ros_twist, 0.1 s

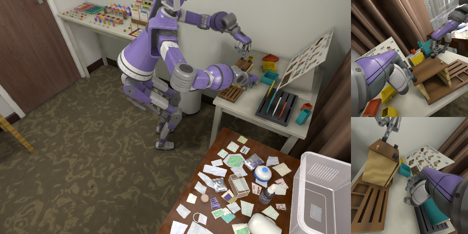R 526 -298 843, 22 14 -97, 83 50 26, 18, tips 15 30 124, 24 63 125, 6 63 126, -10 40 66. L 540 -81 918, 11 -25 -96, -71 65 -25, 0, tips 21 -44 80, 17 -49 125, 6 -44 74, -10 -41 66. Base. Camera 108 -1185 1590, 0 68 -74, 100 -4 -3

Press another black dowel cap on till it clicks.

right_twist: {linear: {x: 0.000, y: 0.000, z: 0.000}, angular: {x: 0.00, y: 0.00, z: 0.00}}
right_gripper: {position: 0.018}
right_thumb: {thumb_x: 0.000, thumb_y: 0.000, thumb_z: 0.000}
right_index: {index_x: 0.000, index_y: 0.000, index_z: 0.000}
right_middle: {middle_x: 0.000, middle_y: 0.000, middle_z: 0.000}
right_ring: {ring_x: 0.000, ring_y: 0.000, ring_z: 0.000}
left_twist: {linear: {x: -0.007, y: -0.003, z: 0.079}, angular: {x: 0.03, y: -0.06, z: 0.00}}
left_gripper: {position: 0.000}
left_thumb: {thumb_x: 0.000, thumb_y: 0.000, thumb_z: 0.000}
left_index: {index_x: 0.000, index_y: 0.000, index_z: 0.000}
left_middle: {middle_x: 0.000, middle_y: 0.000, middle_z: 0.000}
left_ring: {ring_x: 0.000, ring_y: 0.000, ring_z: 0.000}
cmd_vel: {linear: {x: 0.000, y: 0.000}, angular: {z: 0.00}}
